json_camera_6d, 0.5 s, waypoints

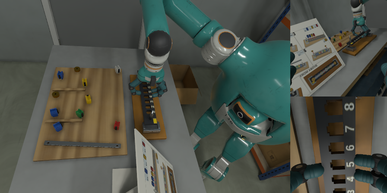R 2 -7 695, -16 61 78, 98 1 20, 39, tips 0 -28 129, 12 28 130, -12 28 130. L 327 231 358, -82 -39 41, 55 -37 75, 126, tips 0 75 145, 12 -74 147, -12 -74 147. Base. Camera 1439, 15 -61 -78
{"right": {"position": [0.002, -0.007, 0.695], "rotation": [-0.116, -0.792, 0.600, 0.980, 0.005, 0.197], "gripper": 0.039, "thumb": [0.000, -0.028, 0.129], "index": [0.012, 0.028, 0.130], "middle": [-0.012, 0.028, 0.130]}, "left": {"position": [0.327, 0.231, 0.358], "rotation": [0.146, -0.843, -0.517, 0.549, -0.366, 0.751], "gripper": 0.126, "thumb": [0.000, 0.075, 0.145], "index": [0.012, -0.074, 0.147], "middle": [-0.012, -0.074, 0.147]}, "base": [0.000, 0.000, 0.000]}

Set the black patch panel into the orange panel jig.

{"right": {"position": [0.007, -0.005, 0.696], "rotation": [-0.122, -0.790, 0.601, 0.977, 0.012, 0.213], "gripper": 0.024, "thumb": [0.000, -0.020, 0.126], "index": [0.012, 0.022, 0.129], "middle": [-0.012, 0.021, 0.128]}, "left": {"position": [0.327, 0.231, 0.358], "rotation": [0.145, -0.844, -0.517, 0.549, -0.366, 0.752], "gripper": 0.126, "thumb": [0.000, 0.075, 0.145], "index": [0.012, -0.074, 0.147], "middle": [-0.012, -0.074, 0.147]}, "base": [0.000, 0.000, 0.000]}
